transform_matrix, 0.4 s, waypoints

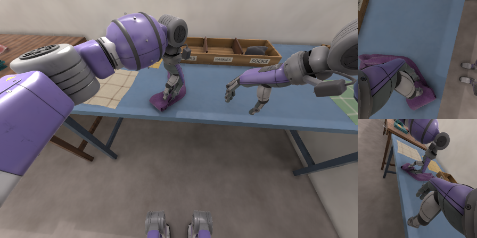R 451 -191 102, 0 0 -100, 70 72 0, 62, tips 15 8 125, 21 86 125, 4 86 126, -13 86 122. L 555 47 32, -47 48 -74, -51 53 67, 9, tips 15 -35 124, 21 -59 125, 4 -59 125, -12 -59 121. Base. Head 0 54. Camera 196 0 375, 59 0 -81, 0 -100 0
right matrix: -0.719 0.695 -0.002 0.451 0.695 0.719 -0.003 -0.191 0.000 -0.003 -1.000 0.102; gripper: 0.062; thumb: 0.015 0.008 0.125; index: 0.021 0.086 0.125; middle: 0.004 0.086 0.126; ring: -0.013 0.086 0.122
left matrix: -0.719 -0.514 -0.468 0.555 -0.695 0.534 0.482 0.047 0.003 0.672 -0.741 0.032; gripper: 0.009; thumb: 0.015 -0.035 0.124; index: 0.021 -0.059 0.125; middle: 0.004 -0.059 0.125; ring: -0.012 -0.059 0.121
base: 0.000 0.000 0.000
head: -0.001 0.943

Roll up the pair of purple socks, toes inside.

right matrix: -0.719 0.695 -0.002 0.451 0.695 0.719 -0.002 -0.192 0.000 -0.003 -1.000 0.102; gripper: 0.063
left matrix: -0.719 -0.570 -0.399 0.572 -0.695 0.585 0.417 0.029 -0.004 0.577 -0.817 0.062; gripper: 0.021; thumb: 0.015 -0.030 0.124; index: 0.021 -0.064 0.125; middle: 0.004 -0.064 0.125; ring: -0.012 -0.064 0.122
head: -0.002 0.942
